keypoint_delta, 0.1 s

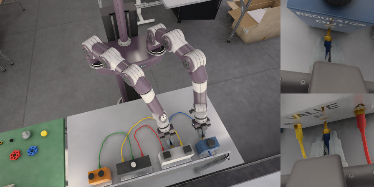R 142 1012 258, 32 82 -47, -94 23 -24, 12. L 336 1012 305, 18 86 -47, -96 6 -26, 12. Base. Camera 1073, -4 85 52, 100 5 0

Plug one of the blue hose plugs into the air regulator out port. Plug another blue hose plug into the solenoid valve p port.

R502500493488503497510497503 L502500495512498501488499494 B500500500
